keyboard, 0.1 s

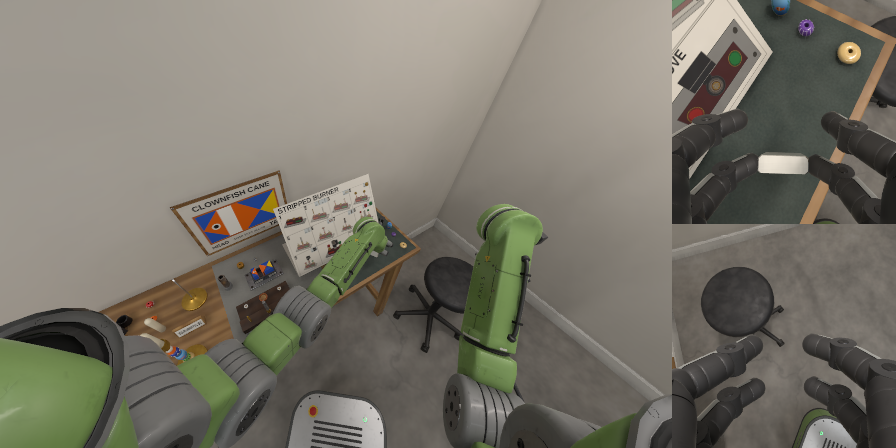R 434 530 300, 48 86 14, 28 -1 -96, 28, tips 18 -23 147, 18 22 146, -18 23 146, -18 -23 146. L 162 732 539, 26 86 45, 86 0 -51, 53, tips 18 34 147, 18 -34 147, -18 -26 145, -18 25 145. Base. Camera 830, 0 75 67, 100 0 0

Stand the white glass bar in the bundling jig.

L> a14 r9 s14 e5
